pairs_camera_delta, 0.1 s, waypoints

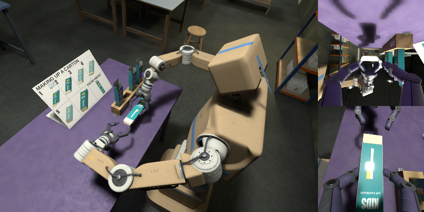R -137 30 1069, -41 87 26, -88 -45 13, 46, tips 0 -31 146, 0 32 147. L -200 108 976, 41 -40 82, -89 -36 27, 55, tips 0 36 146, 0 -35 146. Base. Camera 961, 10 -63 -77

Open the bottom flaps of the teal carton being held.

R: position x=-20 y=+24 z=+0 rotation rx=-2.4 ry=-1.3 rz=+1.2 grip=-14 thumb thumb_x=+0 thumb_y=+9 thumb_z=-2 index index_x=+0 index_y=-13 index_z=-4 | L: position x=-17 y=+20 z=-5 rotation rx=-5.0 ry=-0.8 rz=+0.9 grip=+1 thumb thumb_x=+0 thumb_y=+0 thumb_z=+0 index index_x=+0 index_y=+0 index_z=+0 | base forward=+0 left=+0 turn_left=+0.0
